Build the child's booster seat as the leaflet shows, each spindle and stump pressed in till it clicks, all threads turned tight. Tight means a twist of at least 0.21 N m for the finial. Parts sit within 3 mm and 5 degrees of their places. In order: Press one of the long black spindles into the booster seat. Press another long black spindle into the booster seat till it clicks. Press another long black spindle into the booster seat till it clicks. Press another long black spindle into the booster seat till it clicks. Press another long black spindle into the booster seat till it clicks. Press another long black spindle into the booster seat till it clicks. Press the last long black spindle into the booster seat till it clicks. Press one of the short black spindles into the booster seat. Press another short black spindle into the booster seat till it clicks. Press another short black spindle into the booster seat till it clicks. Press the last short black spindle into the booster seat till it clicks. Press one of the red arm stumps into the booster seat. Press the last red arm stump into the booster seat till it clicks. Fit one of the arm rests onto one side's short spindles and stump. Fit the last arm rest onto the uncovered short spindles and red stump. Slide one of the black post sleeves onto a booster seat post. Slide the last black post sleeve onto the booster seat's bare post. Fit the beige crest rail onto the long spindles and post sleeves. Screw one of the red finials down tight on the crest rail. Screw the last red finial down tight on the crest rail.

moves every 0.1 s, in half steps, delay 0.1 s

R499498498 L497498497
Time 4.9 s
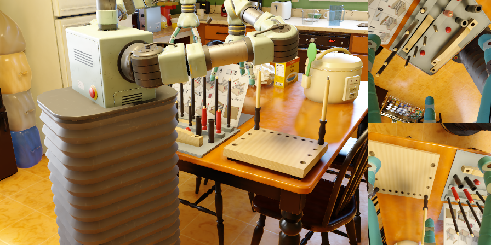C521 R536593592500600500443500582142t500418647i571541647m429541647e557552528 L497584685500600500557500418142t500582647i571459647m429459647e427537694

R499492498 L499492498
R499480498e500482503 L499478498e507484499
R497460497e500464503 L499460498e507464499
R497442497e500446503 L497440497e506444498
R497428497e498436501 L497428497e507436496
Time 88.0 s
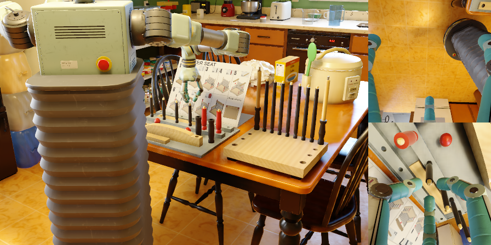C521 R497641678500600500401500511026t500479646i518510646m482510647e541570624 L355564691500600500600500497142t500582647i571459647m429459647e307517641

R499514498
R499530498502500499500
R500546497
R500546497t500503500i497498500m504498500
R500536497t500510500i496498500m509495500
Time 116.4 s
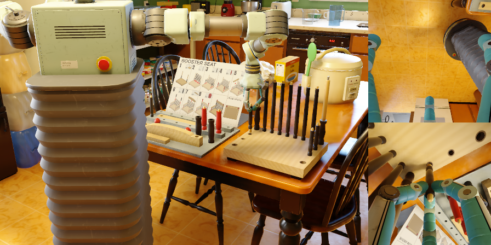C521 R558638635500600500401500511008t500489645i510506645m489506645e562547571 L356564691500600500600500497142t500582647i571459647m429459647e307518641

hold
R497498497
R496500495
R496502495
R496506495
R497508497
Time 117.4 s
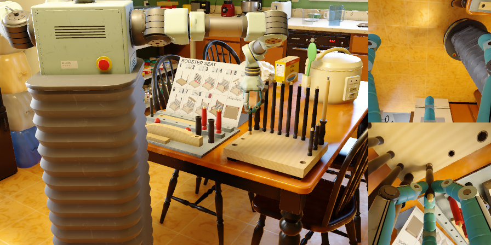C521 R558641635500600500401500511008t500489645i510506645m489506645e562548572 L356564691500600500600500497142t500582647i571459647m429459647e307518641

R500512500
R500510500
R499510498
R499512498
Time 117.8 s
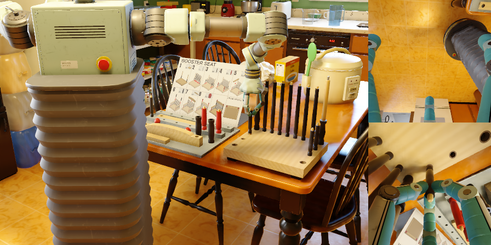C521 R558643635500600500401500511008t500489645i510506645m489506645e562549573 L356564691500600500600500497142t500582647i571459647m429459647e307518641

R497512497
R499512498
R497516497i473486479
R499516496
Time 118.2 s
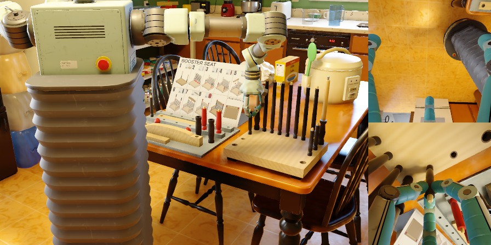C521 R558644635500600501401500511008t500489645i510506645m489506645e562549574 L355564691500600500600500497142t500582647i571459647m429459647e307518641

hold
Rt500521486i472484478m528485478
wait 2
R499504496t500517490i477487484m523487484
R499496496t500506497i492495496m508495496
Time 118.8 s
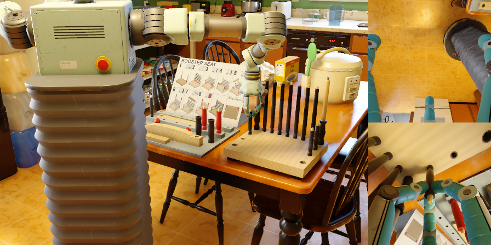C521 R558644635500600501401500511008t500489644i510506645m489506645e562549574 L355564691500600500600500497142t500582647i571459647m429459647e307518641

R499494496t500499500i500501500m500501500
R499490498t500498500i501501500m499501500
R499472498t500498500i502502500m498502500
R494448500t500498500m498501500
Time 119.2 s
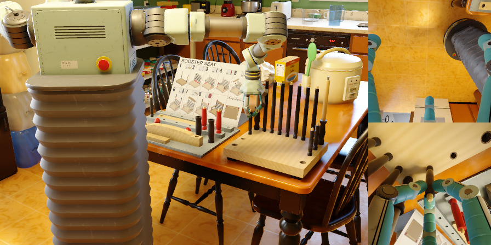C521 R559644635500600500401500511012t500487645i512507646m487507646e562549573 L356564691500600500600500497142t500582647i571459647m429459647e307518641

R487424506
R472414516i501500500
R441420539t500498500i502501500m498501500
R410436560t500496501i504502501m497502501
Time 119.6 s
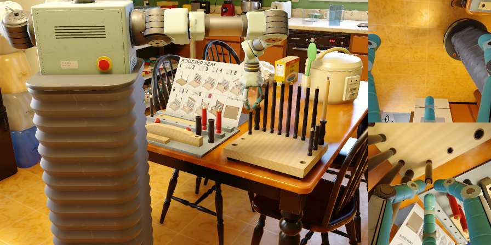C521 R557634636500600500401500511016t500485645i514508646m486508646e562547571 L355564691500600500600500497142t500582647i571459647m429459647e307518641

R382456581t500496501m497502501
R372474590t500496501m498502501e488536612
R364486593i502501500e479536625
R364496593m499501500e468532636
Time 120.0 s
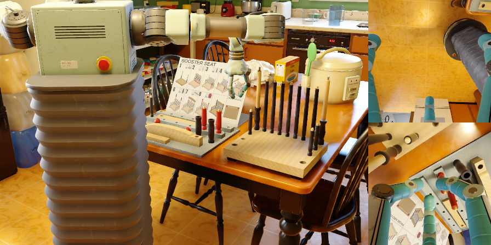C521 R538626649500600500401500511024t500480646i517510646m483510647e560552587 L356564691500600500600500497142t500582647i571459647m429459647e307517641

R365500591
R365504591
R365502591
R364504593
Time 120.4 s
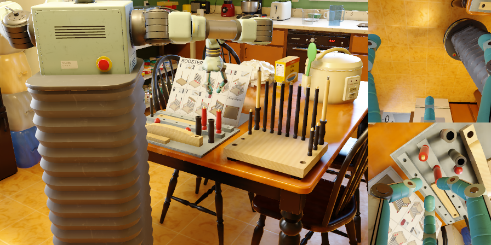C521 R519626663500600500401500511026t500479646i518510646m482510646e555556603 L355564691500600500600500497142t500582647i571459647m429459647e307518641

R364504593
R364506593
R365504591
R365504591
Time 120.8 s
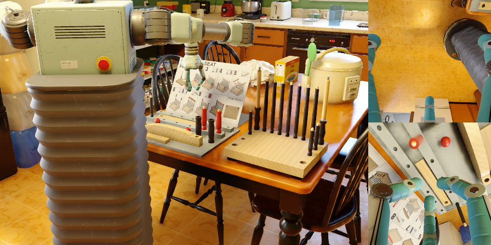C521 R494627681500600500401500511026t500479646i518510646m482510646e538562630 L355564691500600500600500497142t500582647i571459647m429459647e307517641

R366506589
R367510591
R367516591
R370522588
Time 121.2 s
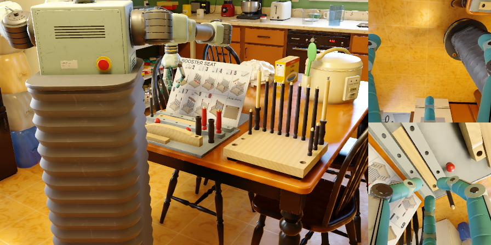C521 R475629694500600499401500511026t500479646i518510646m482510646e523564643 L355564691500600500600500497142t500582647i571459647m429459647e307517641

R384532580
R402542567
R437548543
R466548521
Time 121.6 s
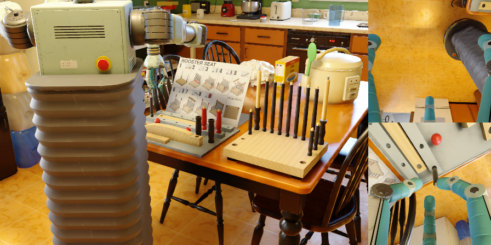C521 R455634709500600499401500511026t500479646i518510646m482511646e500567655 L355564691500600500600500497142t500582647i571459647m429459647e307517641

R490534506
hold
hold
hold
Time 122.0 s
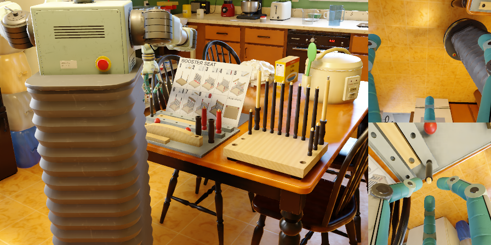C521 R450640712500600500401500511026t500479646i518510646m482511646e493571656 L355564691500600500600500497142t500582647i571459647m429459647e307517641

hold
hold
R502498496
R502506496
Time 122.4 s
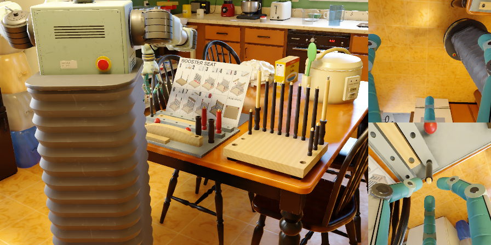C521 R450640712500600500401500511026t500479646i518510646m482511646e493571656 L355564691500600500600500497142t500582647i571459647m429459647e307517641

R503522495
R503538495
R502548496
R502542496t500508500i493496500m507496500
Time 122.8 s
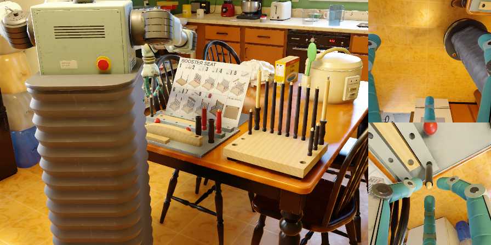C521 R450646712500600500401500511026t500479646i518510646m482511646e492574655 L355564691500600500600500497142t500582647i571459647m429459647e307517641

R502532496t500503499i496498498m504498498
R503516497t500512495i484491492m516491492
Rt500504500i496498500m504498500
Rt500498501i503502502m497502502
